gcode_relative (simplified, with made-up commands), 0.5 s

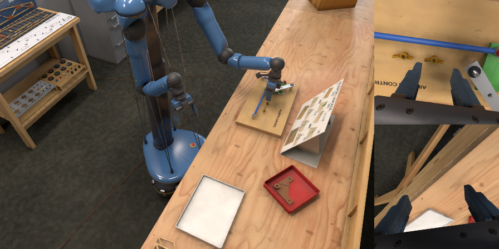R 411 -215 169, 35 0 -94, 28 95 10, 94. L 592 286 97, 0 0 -100, -26 96 0, 52. Base. Camera 1172 -944 1286, -49 46 -74, 72 70 -3

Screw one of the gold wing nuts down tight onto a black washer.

T2 G91 G1 X-2.0 Y-6.2 Z-25.1 A-0.2 B0.3 C2.2 S52.0
